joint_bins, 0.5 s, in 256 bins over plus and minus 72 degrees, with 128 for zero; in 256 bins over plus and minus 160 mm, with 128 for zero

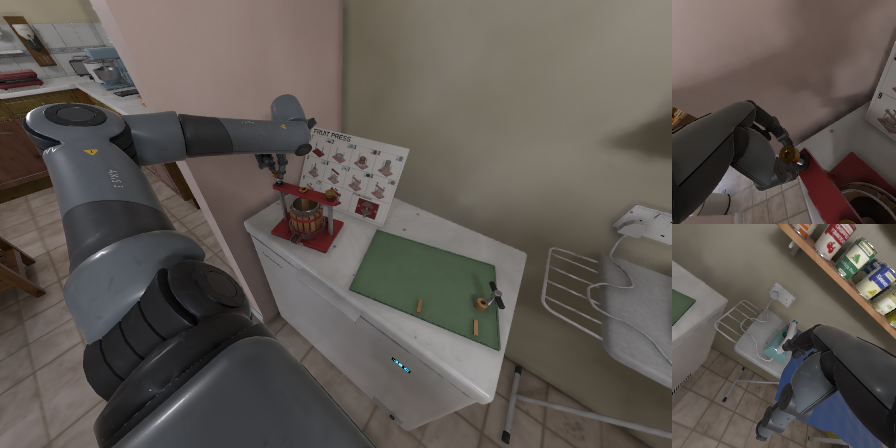R joints 6 75 32 125 79 -97 27, 466 -414 365, 0 0 -100, 100 0 0, 96, tips 17 -13 122, 29 106 123, 6 107 125, -18 107 121. L joints 31 107 -42 104 70 -90 112, 456 621 222, -3 0 -100, 13 -99 0, 12, tips 17 -26 124, 25 -64 125, 6 -44 64, -14 -42 56. Torso joints 684. Base. Head 42 43. Camera 111 55 594, 54 48 -69, 67 -75 0

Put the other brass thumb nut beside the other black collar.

128 128 128 128 128 128 128 255 128 128 128 128 128 128 128 128 128 128 128 128 128 124 127 127 125 126 128 0 128 128 128 128 128 128 128 128 128 128 128 128 128 128 128 128 128 128
